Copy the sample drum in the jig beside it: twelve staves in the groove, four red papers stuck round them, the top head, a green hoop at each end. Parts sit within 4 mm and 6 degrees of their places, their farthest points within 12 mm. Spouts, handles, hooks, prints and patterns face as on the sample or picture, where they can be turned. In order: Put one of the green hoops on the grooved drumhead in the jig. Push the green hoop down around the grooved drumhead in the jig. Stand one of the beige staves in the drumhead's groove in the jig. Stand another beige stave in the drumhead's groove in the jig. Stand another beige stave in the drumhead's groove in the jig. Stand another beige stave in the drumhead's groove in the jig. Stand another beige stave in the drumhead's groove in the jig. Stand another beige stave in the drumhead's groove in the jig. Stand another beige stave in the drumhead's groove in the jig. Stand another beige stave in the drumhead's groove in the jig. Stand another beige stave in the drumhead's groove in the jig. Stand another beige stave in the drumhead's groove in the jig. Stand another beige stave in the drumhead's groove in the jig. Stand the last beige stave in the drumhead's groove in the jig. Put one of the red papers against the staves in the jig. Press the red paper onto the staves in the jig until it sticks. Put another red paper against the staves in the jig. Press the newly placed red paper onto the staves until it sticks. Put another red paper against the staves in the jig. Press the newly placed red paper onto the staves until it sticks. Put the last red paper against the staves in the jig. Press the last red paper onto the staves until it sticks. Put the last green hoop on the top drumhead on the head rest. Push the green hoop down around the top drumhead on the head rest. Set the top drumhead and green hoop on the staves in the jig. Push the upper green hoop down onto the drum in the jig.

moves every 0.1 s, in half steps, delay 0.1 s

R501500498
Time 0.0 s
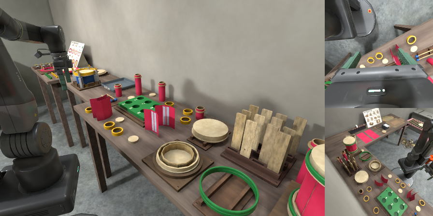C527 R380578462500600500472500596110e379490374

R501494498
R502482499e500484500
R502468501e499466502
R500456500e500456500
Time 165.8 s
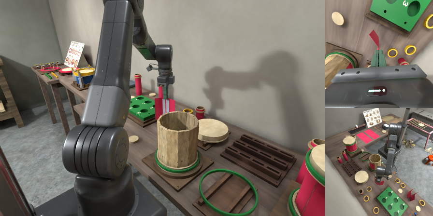C527 R501599471500600500533500594000e471490400

R494464448500472500500
R489492420498456499500
R488506395496442499500
R486510380496434499500
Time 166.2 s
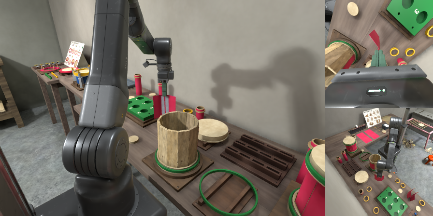C527 R499593458500600499508501600000e469482390

R484512375496432499500
R483512377496432499500
R484512381496434499500
R488510397496442501500
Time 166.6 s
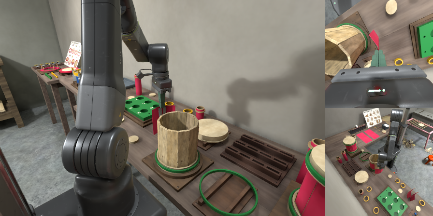C527 R496596432502600498458503591000e467474374

R491508423496456501500
R495504453498474499500
R499502481498490499500
hold
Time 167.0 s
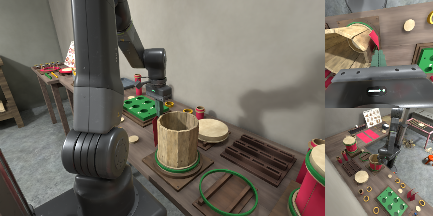C527 R494597417503600497435504575000e465470364

R500500500
hold
hold
R507504491
R513508485502500501500
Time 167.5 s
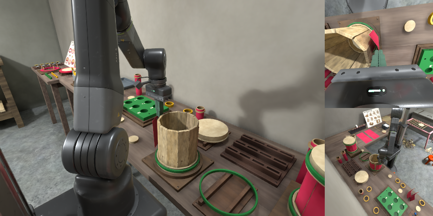C527 R494597417503600496435505575000e465470364

R513510485
R510508488
R504506493
R501504496
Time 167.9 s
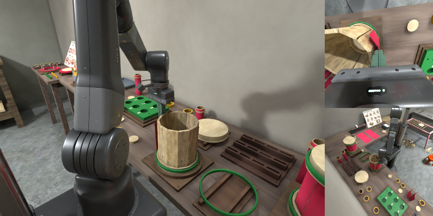C527 R496599415503600497435504575000e466470364

R501502498
hold
R501500498
hold
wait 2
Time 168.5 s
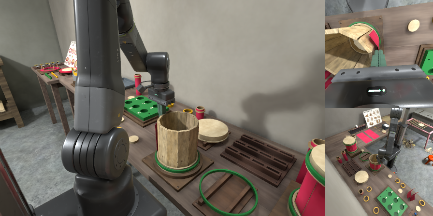C527 R497600414503600497435504575000e466470364

hold
R500500500
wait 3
R501500498500500500510
R501500498500500500507
hold
hold
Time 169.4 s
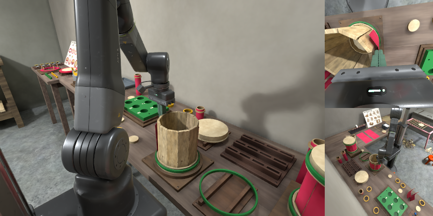C527 R497600415503600497435504575000e466470365

hold
hold
hold
R502500494490500491500
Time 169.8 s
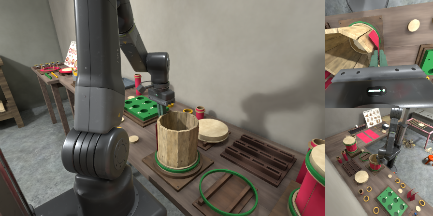C527 R497600415503600497435504575004e466470365

R504498493480500484500
R503496497485500487500
R502494499
R501490498
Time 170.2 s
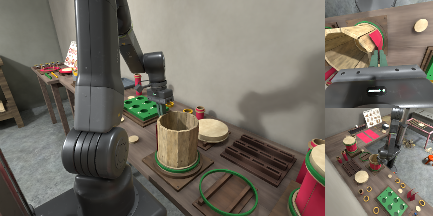C527 R497600414511599487435517574004e465471368

R496488501
R482494520509500507500
R470504533515500513500
R476518526512500510500
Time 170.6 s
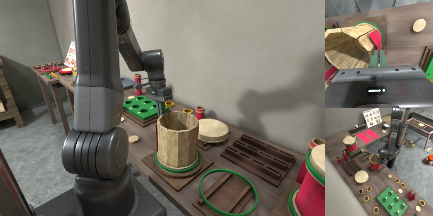C527 R495598416509599490435514575004e465471366

R488530511
R503526497501500502500
R513516485
R516506482
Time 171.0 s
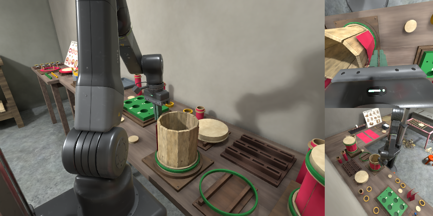C527 R493603419504600495435507575004e465472370

R511502484
R505498491
hold
hold
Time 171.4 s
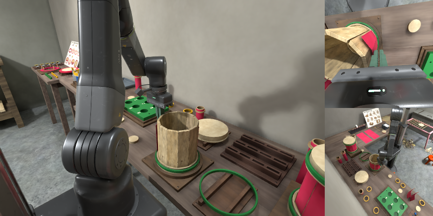C527 R495604416504600495435507575004e466472370

R501500498
R501498498
R500486500
R497466503
R499438498
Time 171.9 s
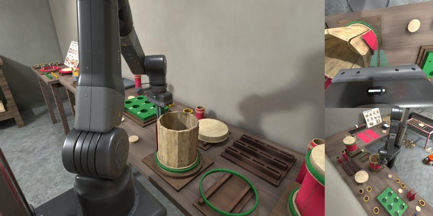C527 R495602417504600495435507575004e466472369

R504420495502500501500
R504444493
R501480496
hold
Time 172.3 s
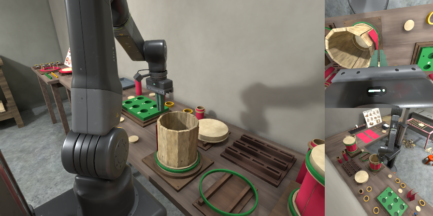C527 R495590416504600496435506576004e464468357

hold
R507500491503500503527
R513498485505500504500
R516498480505500505500
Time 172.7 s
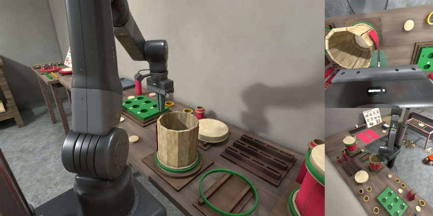C527 R496590415503600497435504576004e464468357

R516502480505500505500
R512522487
R504542495502500501500
R498556499
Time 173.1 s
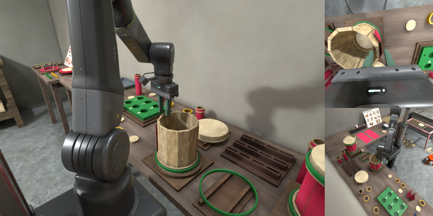C527 R499593412500600500435500576031e465468355

R500560500
R504562495
R506558493
R504536495
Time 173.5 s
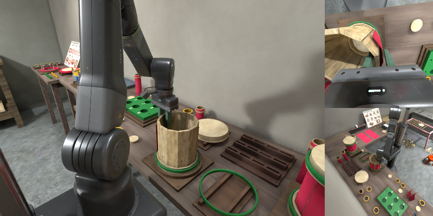C527 R499606412500600500435500576031e469471366

hold
hold
R499498496
R501500498500500500477
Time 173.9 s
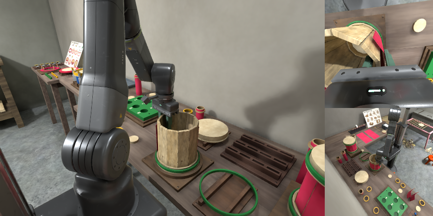C527 R499609411500600500435500576031e470473370

hold
hold
R499498498
hold
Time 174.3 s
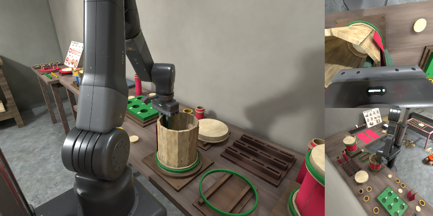C527 R500609411500600500435500576016e470473370

hold
hold
hold
hold
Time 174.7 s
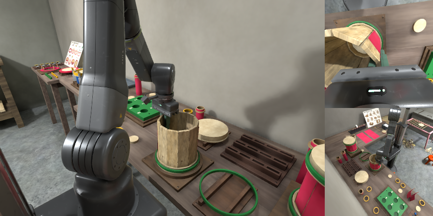C527 R499609411500600500435500576009e470473370

R501500498497500497500
R503500497495500495500
R503500497495500495500
R502500494495500496500
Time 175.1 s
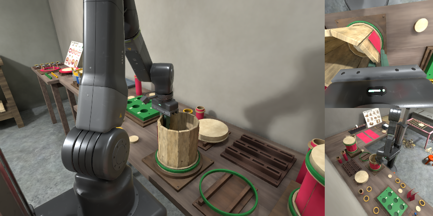C527 R499609411502600498435503576009e470473371

R502498494495500496500
hold
hold
R501498498500500500500
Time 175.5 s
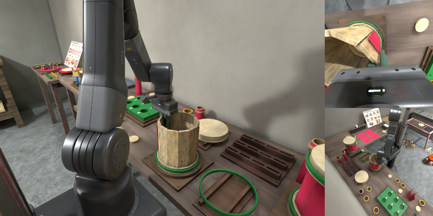C527 R499609412503600497435504576009e469473371

hold
hold
hold
R501500496498500499510
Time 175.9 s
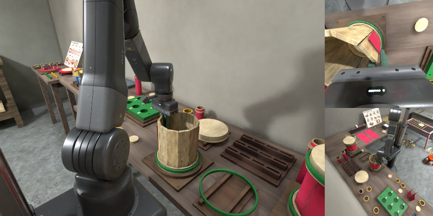C527 R499609412502600498435503576009e470473371

hold
hold
hold
hold
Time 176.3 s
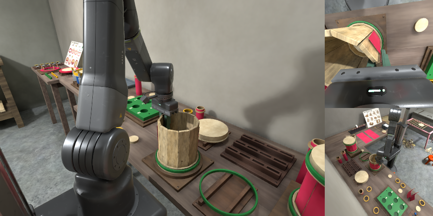C527 R500609411502600498435503576019e470473371

hold
hold
R501492498
R501482496
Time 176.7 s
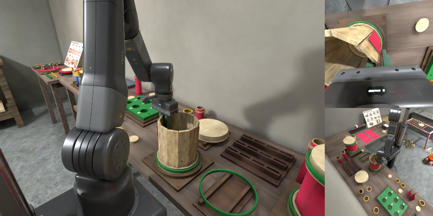C527 R500609411502600497435504576019e470473371

R501460498503500503500
R498440499505500504500
R496426499503500503500
R496418501
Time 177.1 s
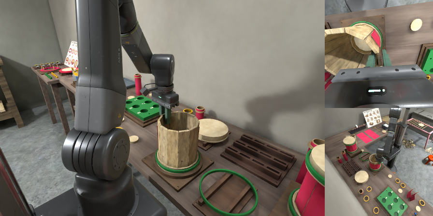C527 R499599411501600499435501576019e468470363

R483436516
R467466530
R445492553500498500500
R428508571
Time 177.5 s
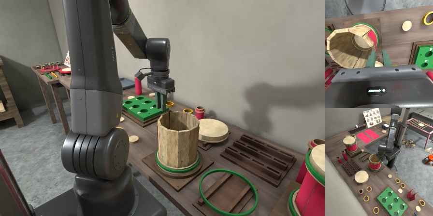C527 R494588416500600500435501576019e464468354

R414516582
R409518586
R409518586501498502500
R409518586
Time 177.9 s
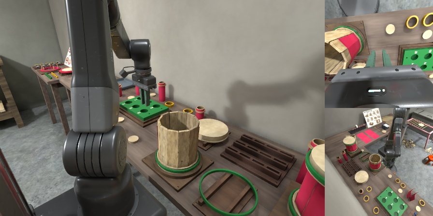C527 R476591434501600499434501575019e460470365

R409518586502498501500
R409518586502498501500
R409518586
R411518587501498502500
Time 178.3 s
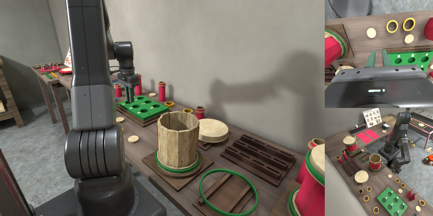C527 R456595453501600500433501574019e452476380

R411518587
R411518585
R409516584502498501500
R409516586
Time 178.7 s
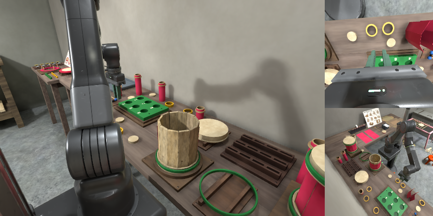C527 R436599472500600500432500573019e442486394

R409516584
R411518585499498502500
R414516584
R417516578502498501500
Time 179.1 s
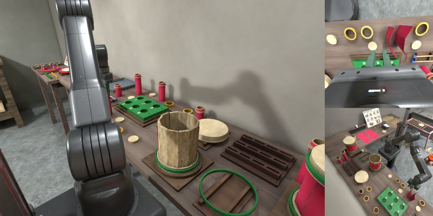C527 R416603491500600499431501572019e431500407

R434512562
R452508545
R476502524
R492500506
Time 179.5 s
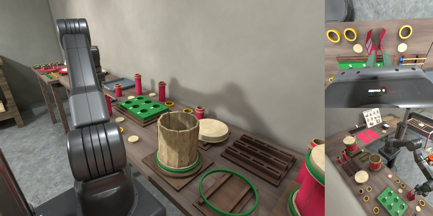C527 R403605504500600500431500572019e423515417

R501498498
hold
R501500498
R501512498
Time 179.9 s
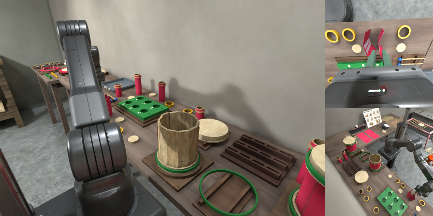C527 R403605504500600500431500572019e422517418

R499526498500498500500
R499530498
R501524498
R501514498
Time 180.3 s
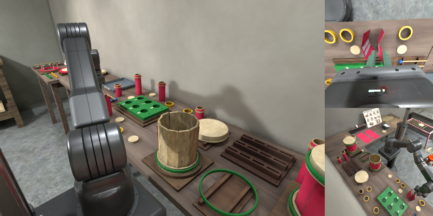C527 R402611504500600500430500571019e422519419

hold
R501498498
hold
hold
hold
R501498498500500500481
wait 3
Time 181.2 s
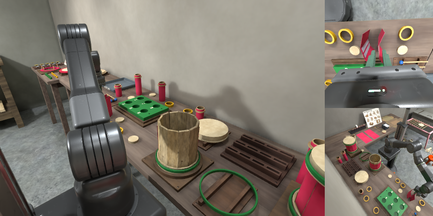C527 R402612504500600500430500571019e421520419

hold
hold
hold
hold
R501496498
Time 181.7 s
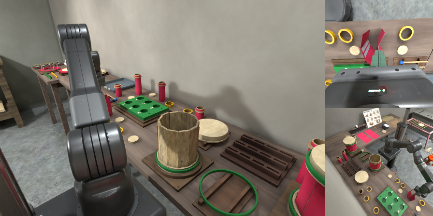C527 R402612504500600500430500571000e421520419

R501488498
R501472496
R501446496
R501418498
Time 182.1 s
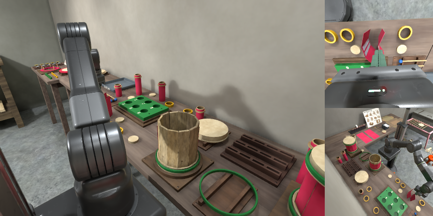C527 R402608504500600500430500571000e422518419

R501392498
R504378493
R509382484
R516400467
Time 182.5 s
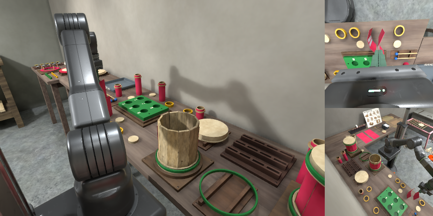C527 R403585503500600500430500571000e424511414

R530428440
R544456413500508500500
R553480393500526500500
R558500383500542500500
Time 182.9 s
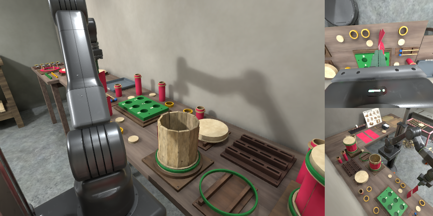C527 R410571489500600500434500575000e429496402

R559514382500550500500
R558520383501554498500
R558522383501556498500
R558522383501554498500
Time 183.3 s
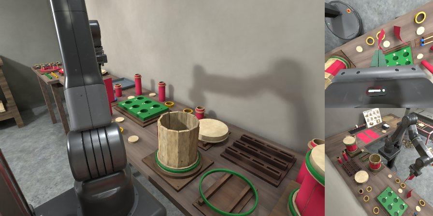C527 R422574464501600501466499594000e438479382

R558522383500554500500
R560522384502554501500
R562522385502556499500
R562522385501556498500
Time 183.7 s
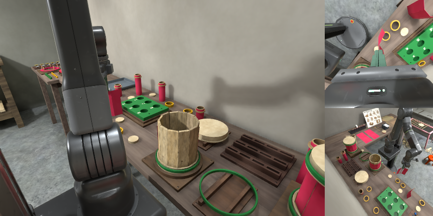C527 R435579439501600503507497600000e447471363

R563522387500554500500
R565522389502554501500
R569522391502554501500
R574524392502554501500
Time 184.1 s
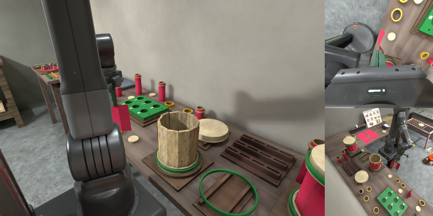C527 R449584414502600503547496588000e455466345

R579524398502554501500
R586522404500546500500
R595522415501524498500
R603522430
